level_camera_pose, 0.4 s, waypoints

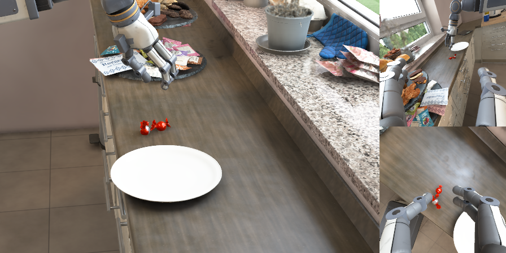R -57 473 1178, 36 90 26, 79 -15 -60, 37, tips 0 -28 146, 12 26 146, -12 27 147. L -317 342 1534, 64 19 -74, -75 36 -56, 126, tips 0 75 145, 12 -74 147, -12 -74 147. Camera 595, 1 44 90, 100 -2 0
R486618545536590526579485440037t500500500i500500500m500500500 L421586633564519426425536444126t500500500i500500500m500500500

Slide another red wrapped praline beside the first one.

done
